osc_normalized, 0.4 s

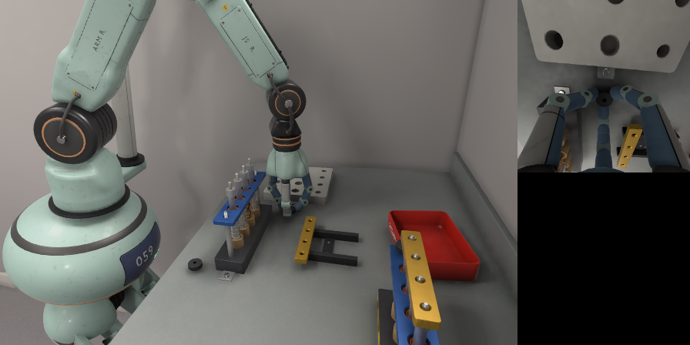R 378 115 15, 0 1 -100, 90 -44 0, 21, tips 0 -17 146, 17 10 146, -16 9 147. Base. Camera 511 -525 406, -27 87 -41, 96 26 -7

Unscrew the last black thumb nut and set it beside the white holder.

[0.000, 0.000, 0.000, 0.000, 0.000, 0.000, 0.32, 0.000, -0.143, 0.008, 0.129, 0.075, 0.009, -0.130, 0.075, 0.002, 0.000, 0.000, 0.000]
